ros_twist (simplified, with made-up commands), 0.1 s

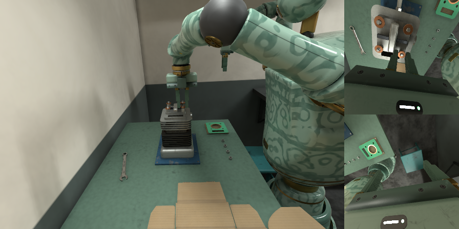R 301 -411 297, 0 0 -100, 0 -100 0, 110. L 482 14 222, 0 0 -100, -99 -15 0, 20. Base. Camera 380 678 458, 20 -90 -38, -98 -19 -6

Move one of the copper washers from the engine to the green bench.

right_twist: {linear: {x: 0.000, y: 0.000, z: 0.000}, angular: {x: 0.00, y: 0.00, z: 0.00}}
right_gripper: {position: 0.110}
left_twist: {linear: {x: -0.007, y: 0.002, z: 0.065}, angular: {x: 0.00, y: 0.00, z: 0.00}}
left_gripper: {position: 0.000}
cmd_vel: {linear: {x: 0.000, y: 0.000}, angular: {z: 0.00}}
